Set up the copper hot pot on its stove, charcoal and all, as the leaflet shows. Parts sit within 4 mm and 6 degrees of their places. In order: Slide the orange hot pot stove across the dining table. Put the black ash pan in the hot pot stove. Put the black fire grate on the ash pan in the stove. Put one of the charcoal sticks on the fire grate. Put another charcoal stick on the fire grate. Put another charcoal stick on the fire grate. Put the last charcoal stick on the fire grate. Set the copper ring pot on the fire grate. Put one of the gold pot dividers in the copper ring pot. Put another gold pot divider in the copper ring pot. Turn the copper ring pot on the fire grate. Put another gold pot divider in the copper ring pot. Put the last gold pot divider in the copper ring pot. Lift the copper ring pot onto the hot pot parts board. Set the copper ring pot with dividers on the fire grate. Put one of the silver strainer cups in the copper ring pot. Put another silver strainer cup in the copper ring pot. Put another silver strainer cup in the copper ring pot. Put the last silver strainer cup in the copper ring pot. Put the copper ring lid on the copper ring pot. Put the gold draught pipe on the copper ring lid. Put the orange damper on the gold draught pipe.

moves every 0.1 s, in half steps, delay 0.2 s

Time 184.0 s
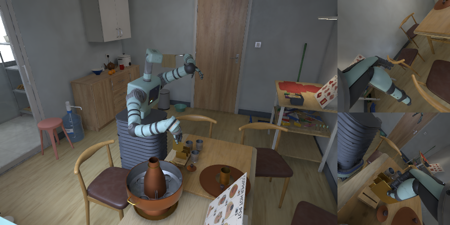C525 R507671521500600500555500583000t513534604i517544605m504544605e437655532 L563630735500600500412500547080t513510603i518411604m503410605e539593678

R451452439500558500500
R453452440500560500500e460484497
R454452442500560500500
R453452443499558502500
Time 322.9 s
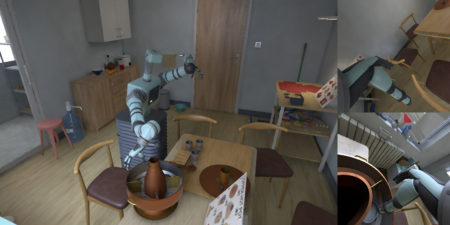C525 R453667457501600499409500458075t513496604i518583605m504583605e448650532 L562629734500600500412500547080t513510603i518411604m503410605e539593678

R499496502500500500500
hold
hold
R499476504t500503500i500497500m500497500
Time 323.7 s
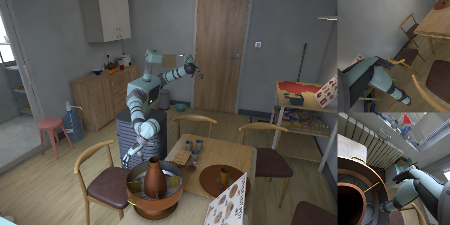C525 R453660457500600499410500457062t513504605i518577606m504580605e449647532 L562629735500600500412500547080t513510603i518411604m503410605e539593678

R538488545492458501500
R545500553489450501500e510582533
R547504557490448500500e510576536
R547506560490448497500t500499500
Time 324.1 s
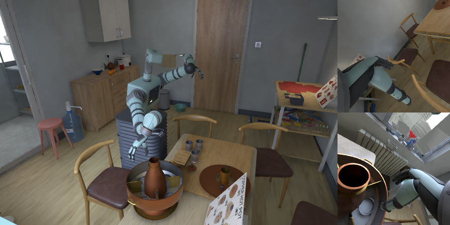C525 R463657467501600491430495429067t513500604i518579605m504579605e451660537 L562629735500600500412500547080t513510603i518411604m503410605e539593678

R549506558490446497500
R550506556491446495500
R550506556492446494500e477542523
R550506556492446494500e470536520
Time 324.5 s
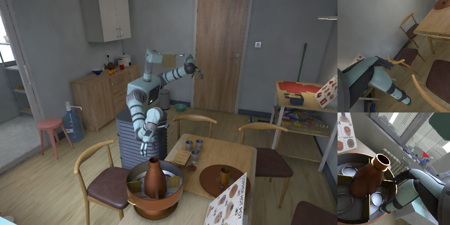C525 R474658479508598485463489408068t513499604i518579605m504579605e449674544 L562629735500600500412500547080t513510603i518411604m503410605e539593678

R550508556493446492500
R548508555495446491500e457524513
R547506554494446488500e451518508
R545504553496446489500
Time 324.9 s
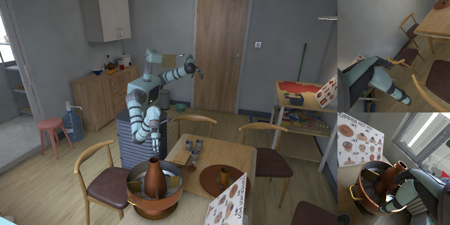C525 R484660490518597484497484401068t513499604i518579605m504579605e441681547 L563630735500600500412500547080t513510603i518411604m503410605e539593678

R540504549497450490500
R532504537499462492500
R522502524501476493500
R510500513
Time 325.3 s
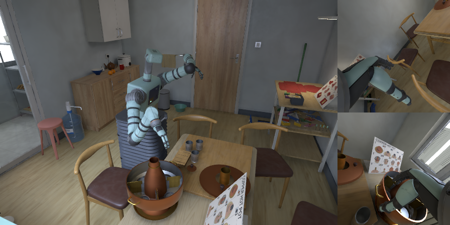C525 R494662500530595489532480407068t513499604i518579605m504579605e435684549 L562630735500600500412500547080t513510603i518411604m503410605e539593678

hold
hold
hold
hold
hold
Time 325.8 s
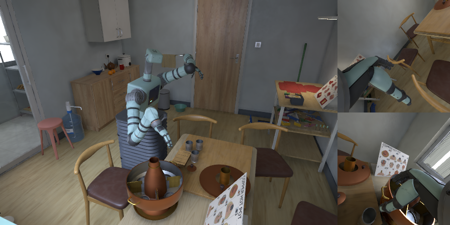C525 R495662501531595491534480408068t513499604i518579605m504579605e435685550 L562630735500600500412500547080t513510603i518411604m503410605e539593678

R499498502
R500498500
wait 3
R499502502e491502495 L499504502
R500518503499498502500e477510487 L502520501e508524496
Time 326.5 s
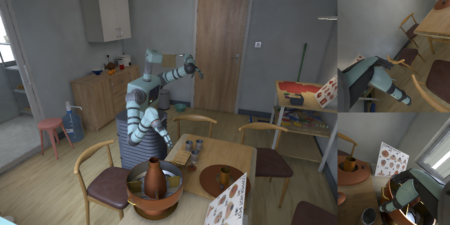C525 R495662501531595491534480408068t513499604i518579605m504579605e435685550 L562630735500600500412500547080t513510603i518411604m503410605e539593678

R500536503e468522480 L503536500502500501500e514538495
R500546500500500500500e458526475 L503546500e516544495
R500548500e451518472 L502548501e517542498
R499540502e445506470 L498542503e514536501
